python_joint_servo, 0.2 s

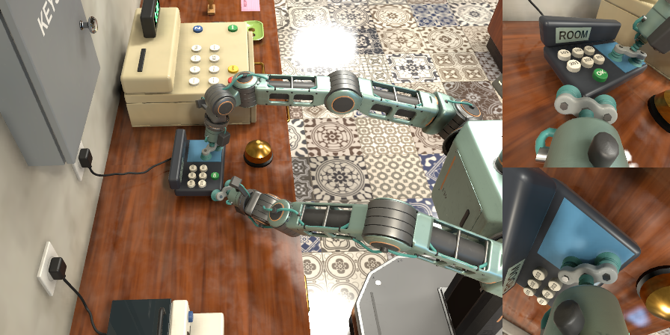R joints 112 3 -3 27 -27 -71 -114, 781 -228 46, 20 11 -97, -65 -73 -22, 0. L joints 120 -5 27 72 -16 10 148, 750 -95 43, 66 -66 -36, -70 -71 1, 0. Torso joints 533. Camera 685 763 1125, -1 -65 -76, -100 3 -1
right.servo_j([1.950, 0.045, -0.049, 0.478, -0.479, -1.239, -1.990])
right.gripper.move(0.000)
left.servo_j([2.090, -0.094, 0.468, 1.259, -0.273, 0.178, 2.585])
left.gripper.move(0.000)
torso.move(0.533)

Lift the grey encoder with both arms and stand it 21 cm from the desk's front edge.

right.servo_j([1.985, 0.039, -0.076, 0.527, -0.519, -1.179, -1.980])
left.servo_j([2.096, -0.089, 0.467, 1.268, -0.278, 0.182, 2.580])
